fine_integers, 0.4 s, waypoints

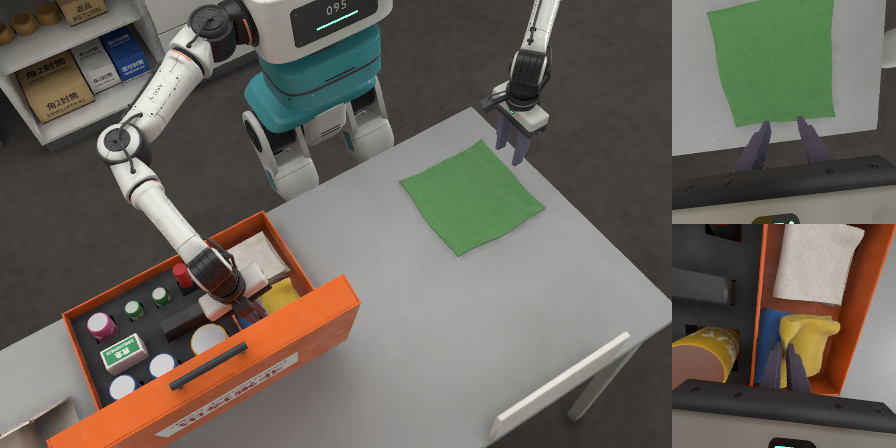R 498 -426 57, 0 19 -98, 0 98 19, 9. L 459 254 98, 0 0 -100, -100 0 0, 48. Base. Camera 1114 -496 1253, -51 22 -83, 51 86 -8
49793,-42566,5668,5,31257,3007,893,45922,25369,9767,-22205,22197,29,4766,0,0,0

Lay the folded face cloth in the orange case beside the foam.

49898,-42481,5687,42,31268,2922,3193,45905,25381,9807,-22209,22186,-123,4766,-2,0,0
